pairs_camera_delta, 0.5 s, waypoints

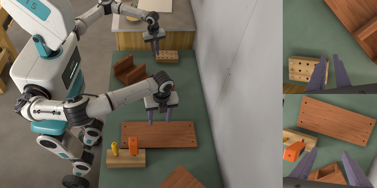R 78 115 1050, 1 62 78, 99 -14 9, 64. L 91 -261 1547, 11 64 76, -97 24 -6, 19. Base. Camera 1180, -1 -62 -78

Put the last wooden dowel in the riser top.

R: position x=+0 y=+0 z=+0 | L: position x=+77 y=-21 z=+46 rotation rx=-5.3 ry=-19.5 rz=-30.3
